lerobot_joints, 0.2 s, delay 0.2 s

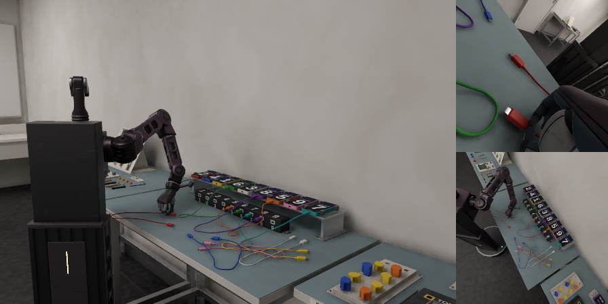R joints 113 17 143 128 39 34 -52, 171 -324 3, 0 0 -100, -87 49 0, 0, tips 15 31 90, 16 43 92, 6 37 56, -8 34 50, -18 33 45. Torso joints 648. Base. Camera -1469 -525 569, 99 -4 -17, -4 -100 1
{"j1.pos": 113.3, "j2.pos": 16.9, "j3.pos": 143.0, "j4.pos": 127.6, "j5.pos": 39.2, "j6.pos": 33.9, "j7.pos": -52.5, "grip.pos": 0, "thumb_x.pos": 14.8, "thumb_y.pos": 31.1, "thumb_z.pos": 90.1, "index_x.pos": 16.0, "index_y.pos": 43.3, "index_z.pos": 91.6, "middle_x.pos": 5.7, "middle_y.pos": 36.5, "middle_z.pos": 55.9, "ring_x.pos": -8.0, "ring_y.pos": 33.7, "ring_z.pos": 50.4, "little_x.pos": -17.9, "little_y.pos": 33.2, "little_z.pos": 45.2, "t1.pos": 648.3, "forward.pos": 0.0, "left.pos": 0.0, "turn_left.pos": 0.0}

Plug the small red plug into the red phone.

{"j1.pos": 118.1, "j2.pos": 13.8, "j3.pos": 138.8, "j4.pos": 130.6, "j5.pos": 36.9, "j6.pos": 37.2, "j7.pos": -52.4, "grip.pos": 0, "thumb_x.pos": 16.8, "thumb_y.pos": 46.1, "thumb_z.pos": 81.1, "index_x.pos": 19.0, "index_y.pos": 29.6, "index_z.pos": 82.2, "middle_x.pos": 5.7, "middle_y.pos": 36.5, "middle_z.pos": 54.0, "ring_x.pos": -8.0, "ring_y.pos": 33.7, "ring_z.pos": 48.7, "little_x.pos": -17.9, "little_y.pos": 34.4, "little_z.pos": 42.9, "t1.pos": 648.3, "forward.pos": 0.1, "left.pos": -0.1, "turn_left.pos": 0.0}
